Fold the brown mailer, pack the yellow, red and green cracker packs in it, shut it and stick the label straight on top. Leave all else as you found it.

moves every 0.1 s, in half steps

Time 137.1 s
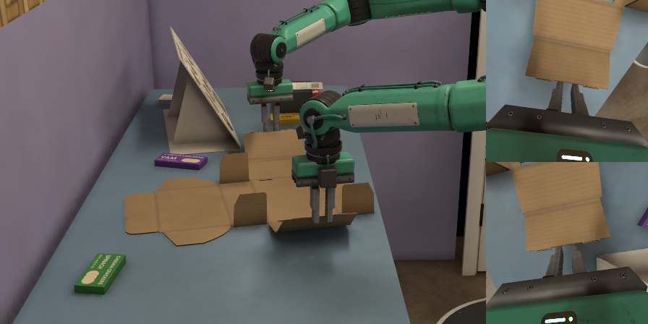C521 R511664723500600498401500485015e573597793 L531666590499600501599501516015e611592544

R511432435488500499500e484480477 L492432567513500502500
R514438423487500498500e478482466 L491438579513500502500
R515450411487500498500 L490448589512500501500
R516460406487500498500 L488460594512500501500
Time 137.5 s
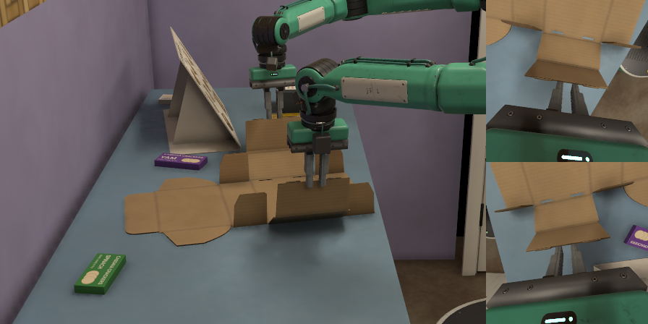C521 R513652708502599490401500485015e569593787 L529653606498600509599501516015e606589548

R516472401487500498500 L488472599513500502500
R515482404488500499500 L488484599513500502500e461502545
R516494410488500499500 L489494591512500501500
R516504422490500498500 L490502580510500502500
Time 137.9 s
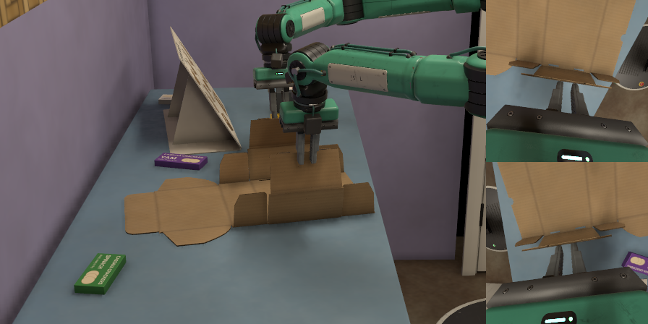C521 R516648687503598482401500484015e565594777 L526650626497598517599500516015e599589556

R509506452493500499500 L495504550
R504502482 L500502518503502501500
hold
hold
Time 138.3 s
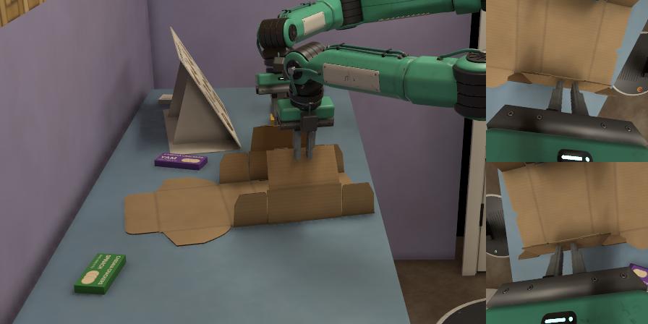C521 R517649681504598479401500484015e564596773 L525651632497598520599500515015e597591559

hold
hold
hold
L501498497
hold
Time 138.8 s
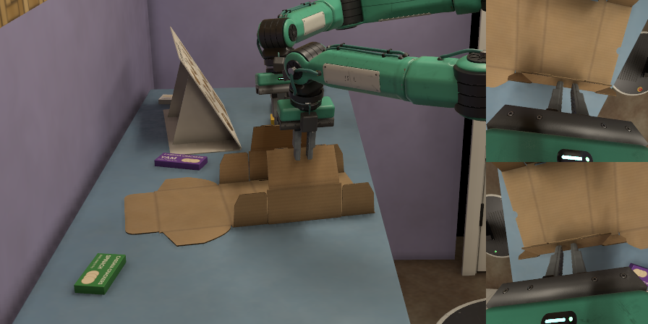C521 R517649681504598479401500484015e564596773 L525651632496598520599500515015e597591559

hold
L501500502
hold
R503480501e496484497 L503482501
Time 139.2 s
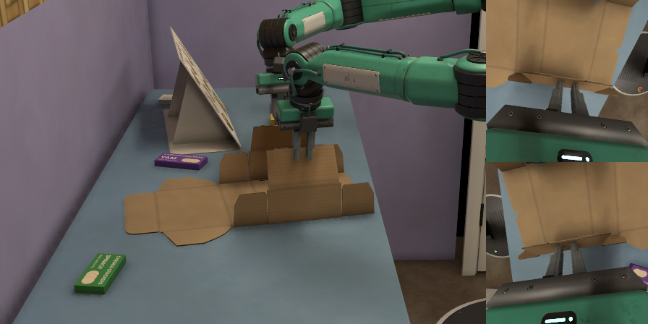C521 R517649681504598479401500484015e564596773 L525651632497598520599500515015e597591559

R503448501500502500500 L503454501
R511438503502514499503 L504442516491500500540
R525460509503534496500 L503456546476500497540
R534486514503550494500 L500490561469500496540
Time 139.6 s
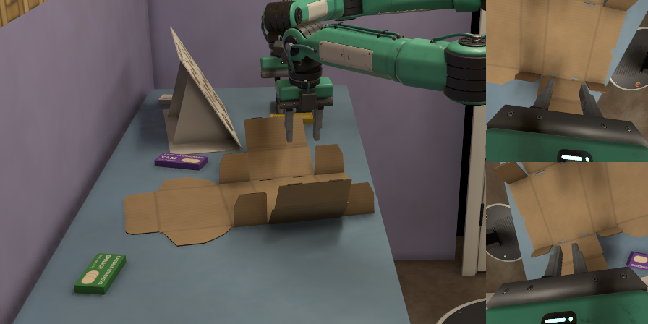C521 R520639682502598480400502501018e564591775 L525641637498599510599501515058e593585564

R535502520504556491500 L497532551473500496536e457490574
R538508516504558491504 L500562527485498497500
R540508511504558491500 L502570508
R541506510505558493503e507496519 L504574498
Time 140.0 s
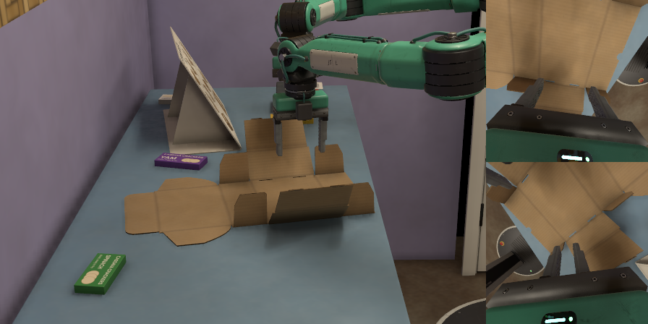C521 R527641686500598483409508541025e566592780 L524654643500600500599500516083e587587574

R540506513505558493500 L502574499
R538506516504558491500 L503574501
R538508516504558491500 L501574502
R540508515505558493505 L502570499e500536513
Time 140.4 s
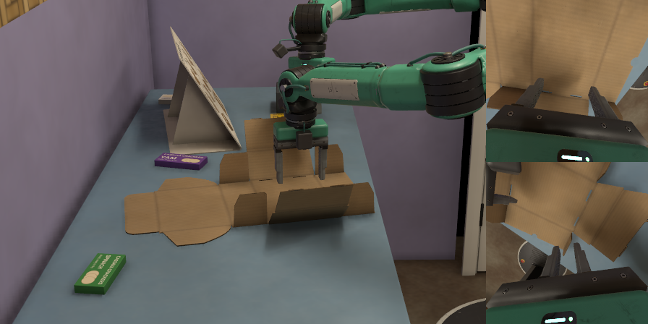C521 R534643689499599486431510572025e568591784 L524668643500600500599500516083e588596576

R540508513505558493500 L502560499e498528514
R540508513504556491500 L502540499
R540510515504556491500
R534524514505550493503 L500500500
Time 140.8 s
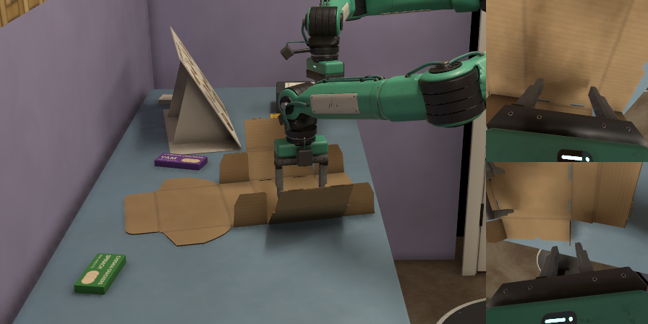C521 R543646692500600490471510595033e569593787 L525677643500600500599500516083e588600577

R527552508503538494500
R516568505501522497500e506532499 L502498499
R507566501e504524500
R504544500500502500500e502518495
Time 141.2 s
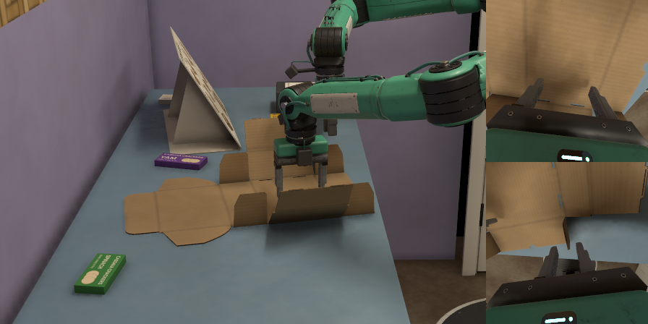C521 R546659693501600491485509598033e571598788 L524677643499600500599500516083e588600577

R502518499
R502502499
hold
hold
R502504499504500500497 L503516505
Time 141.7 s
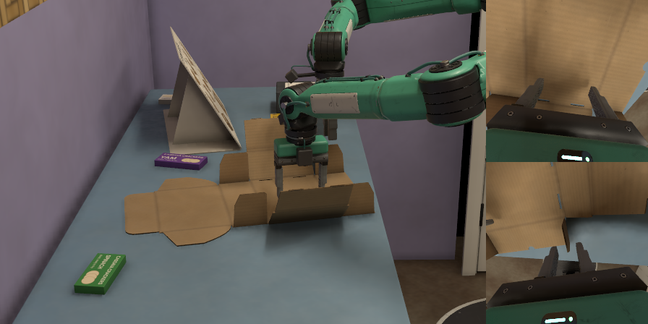C521 R546660693501600491485509598033e571599788 L524677643499600500599501516083e588599577

R504512498510498502500 L505534509
R503524496515498503495 L505540506
R504532498515500503500 L503536501
R504532498510500502495 L500532500
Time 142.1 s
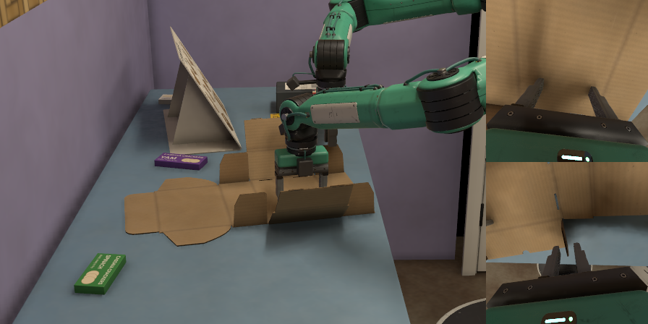C521 R546665693500600500484500599025e569601783 L525684644500600500599500516084e588603580

R502528499 L502534499
R498518501502500499494 L502536499
R497508499
hold
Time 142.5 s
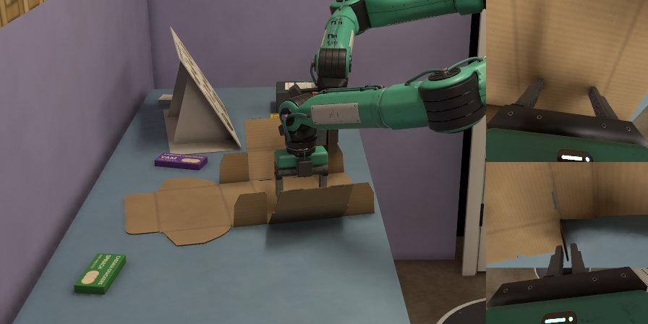C521 R546669693499600502484498599014e569602782 L525684644500600500599500516084e588604581

R499500498500500500495
hold
R498500501500500500497
hold
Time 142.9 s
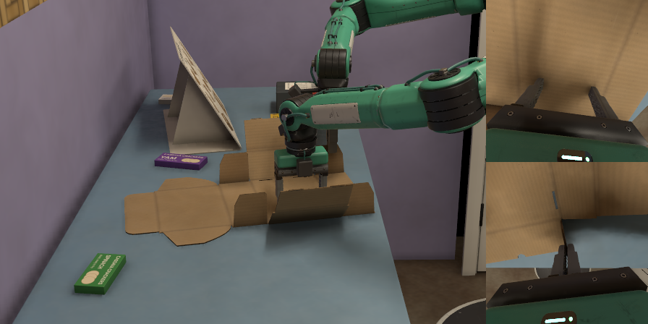C521 R547669693499600502484498599003e569603781 L525684644500600500599500516084e588604581

R496498502500500500497
R485494501498500501500
R472488503497500499500
R458482502
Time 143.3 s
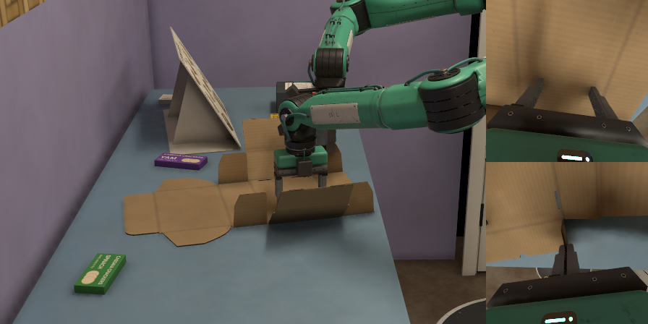C521 R545668692501600499483501599002e569603782 L524684644500600500599500517083e588604581

R446480496
R439486491501502506504
R434494489e486488473
R432508490501504506504
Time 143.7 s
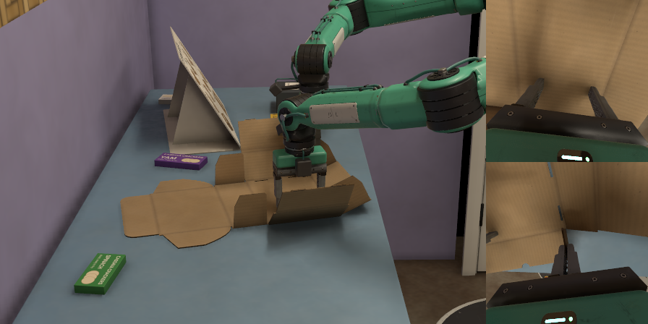C521 R535666691502600499482501598003e567601778 L524684644500600500598500518082e587604581

R435520491
R443530494 L508536498498504501500
R450538495
R461542495
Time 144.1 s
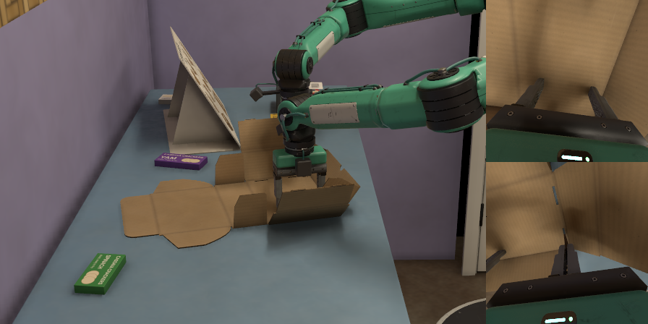C521 R524669689502600498483502598003e565602772 L524684644500600500598500518082e587604581

R470544498
R478546498
R487546500
R494538501
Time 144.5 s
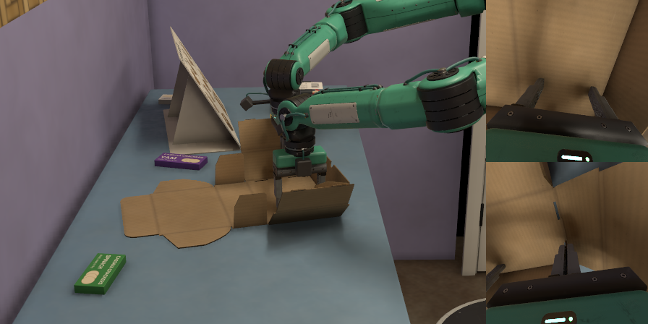C521 R518674688501600499484501599003e564605768 L524684644500600500598500518082e587604581

hold
hold
hold
R505508502501500502536
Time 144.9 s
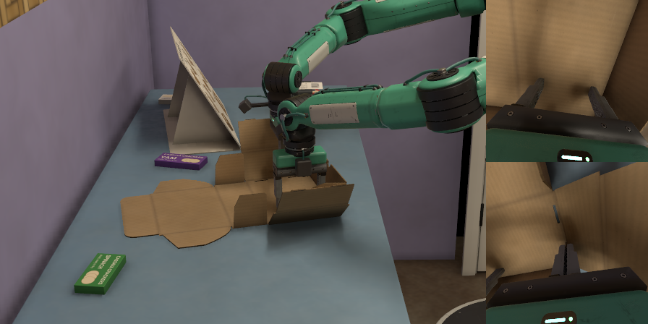C521 R517675688500600499484501599003e564605768 L524684644500600500598500518082e587604581

R502496499500500500535
R485486497
R465478493e488480477
R445476490500500500497e485480463
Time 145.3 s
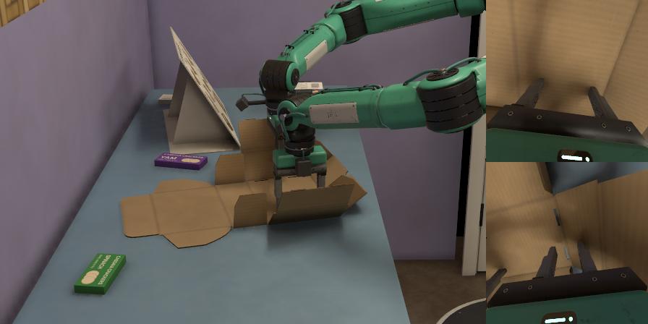C521 R516674688500600499484501599038e564604766 L524684644500600500598500518082e587604581

R433470488501500502495
R438472489
R455480492
R476490497
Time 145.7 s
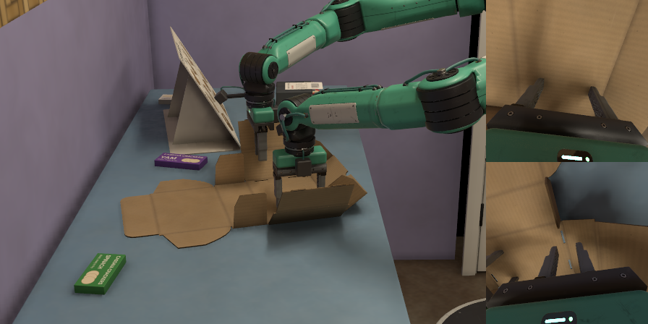C521 R502668686500600499484501599033e561601758 L524684644500600500598500518082e587604581

R492496497
hold
hold
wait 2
R497504499502500499500
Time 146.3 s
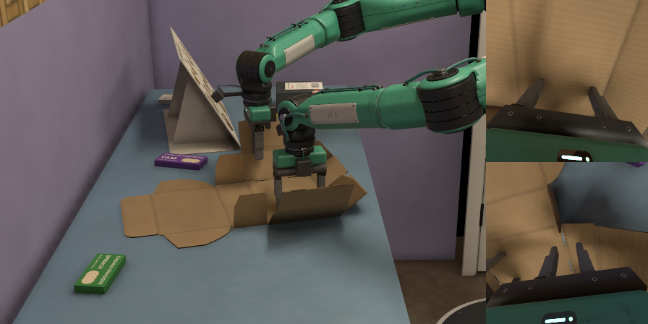C521 R501668686499600499484501599033e561600758 L524684644500600500598500518082e587604581

hold
hold
hold
R483504493503496501497
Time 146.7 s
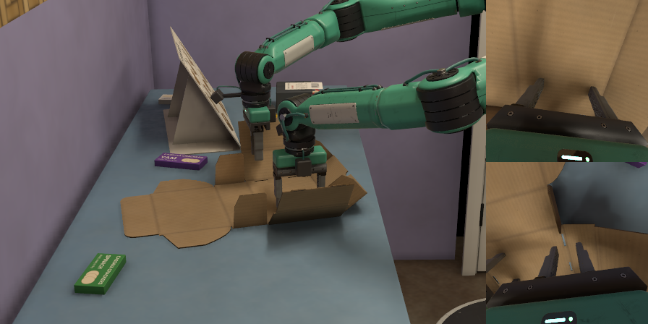C521 R501668686500600500484500599033e561600757 L524684644500600500598500518082e587604581

R462506488504494500495
R442506480504494500495
R429504481503496501495
R435502484503496501495
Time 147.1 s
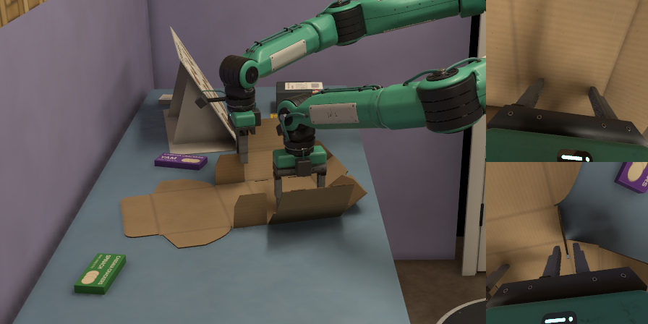C521 R490669683500600503480497598023e559600743 L524684644500600500598500518082e587604581

R452502489501498502495
R474500493501500502494
hold
hold
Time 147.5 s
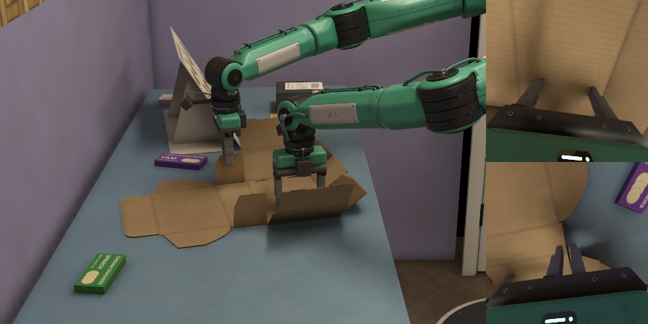C521 R484669681499600503480497598014e560600732 L524684644500600500598500518082e587604581

R499500503500500500495
hold
R502500499500500500497
R502500499
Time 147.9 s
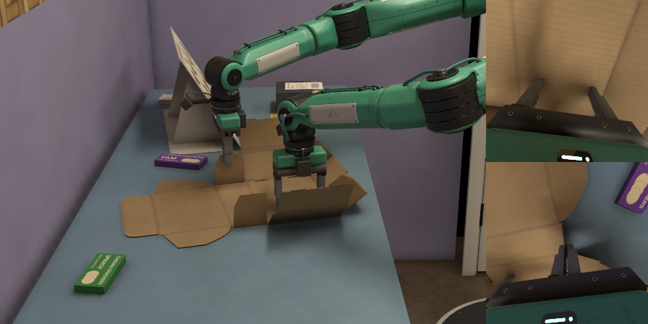C521 R484669681499600503479497598003e560600732 L524684644500600500598500518082e587604581

R502500504500500500497
R512494510497500499500
R523488513496500500500
R537482515499500498504e496488556
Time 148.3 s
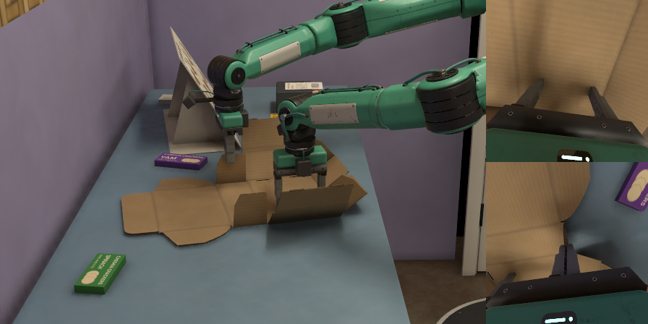C521 R485669682497600500480499598002e560600739 L524684644500600500599500516082e587604581

R550480510504502495500e499488546
R560486507509504495504e501492540
R564496505507506496500
R564508503507510496500
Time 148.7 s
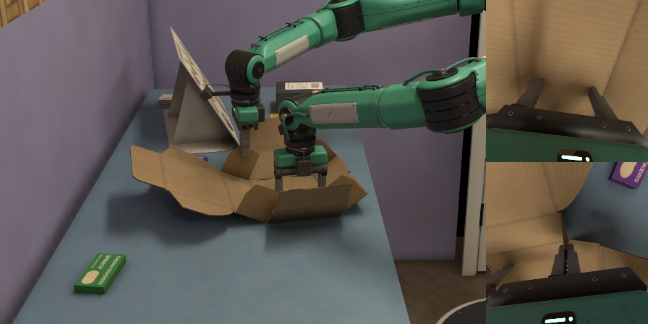C521 R495666683496600503485496599003e560598750 L524684645500600500599500514082e587604581

R564520501506516495500
R559532496503524494500
R552540496496526493500
R541542497489522492500
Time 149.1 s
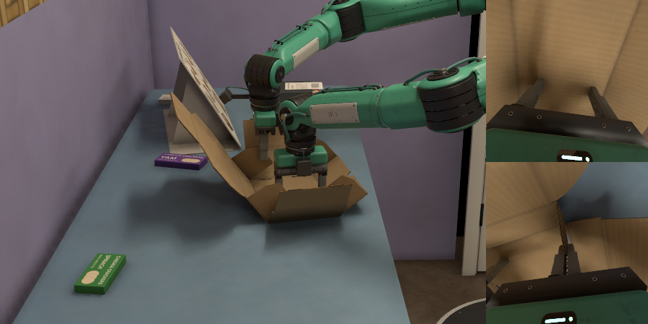C521 R506669683496600507498493600003e561601755 L524684645500600500599500514082e587604581

R533544499485518492504
R525546500
R519548501491506496500e507522514
R508548503
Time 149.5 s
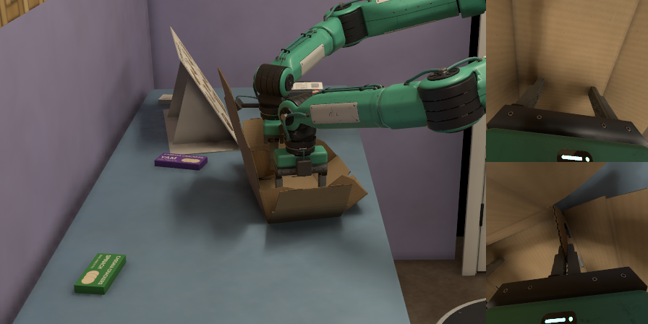C521 R511676683498600502505498600003e562605759 L524684645500600500599500514082e587604581

R501550502
R496550502
R495550503
R493540504
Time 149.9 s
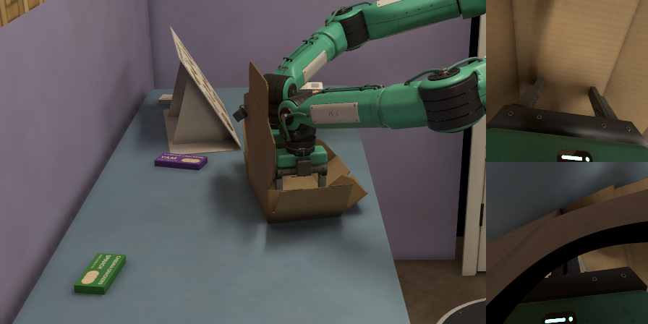C521 R512681683498600499506501600003e563608759 L524684645500600500599500515082e587604582

hold
hold
R497524504
L505534493
L503518496
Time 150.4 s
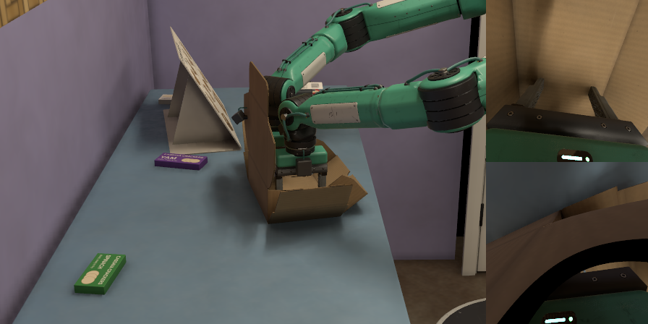C521 R512682683499600499506501600003e563608759 L524684645500600500599500515082e587604582

L502498499499500503500
L502476499e498482492
L502448499499498503500e498466488
L504418498498496505500e496456484
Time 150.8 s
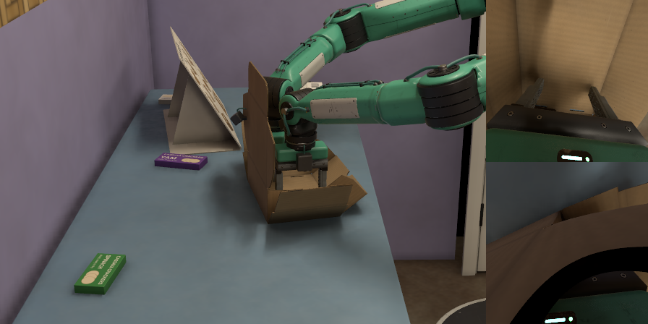C521 R511683683499600499505501600003e563608759 L524679644499600500599501515083e587601580

L509402495498496505503e500446475
L526408477497494508500
L550426458495492512500
L569456442494490514500
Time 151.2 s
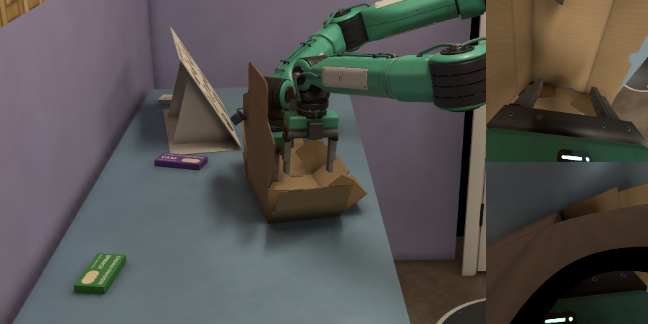C521 R511683683499600499505501600003e563608759 L530661640492600497598508519086e590590569

L579478432495490516504
L584492427497490515500
L585494429496490513500
L585494429494490514500
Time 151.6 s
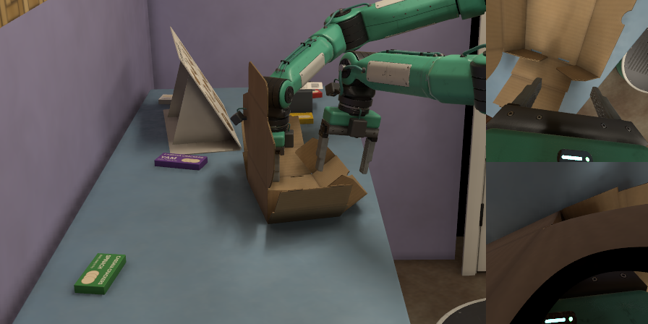C521 R511683683499600499505501600003e563608759 L545657628482598494595519525090e603588551

L582494428494490514505e575492427
L569494424495488516500e578490433
L546496420496488518500e578494441
L510520427495488516500e557504459
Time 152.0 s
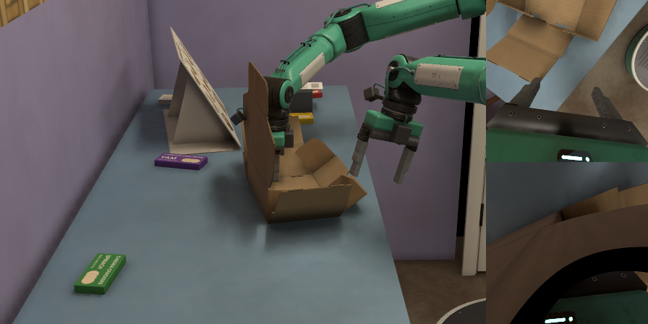C521 R511683683499600499505501600003e563608759 L561655610469594488589533532095e620586536

L478544444496492513500e531522482
L474556471497494508500e508530498
L486552491499496503503e499528503
L498532501e494514505
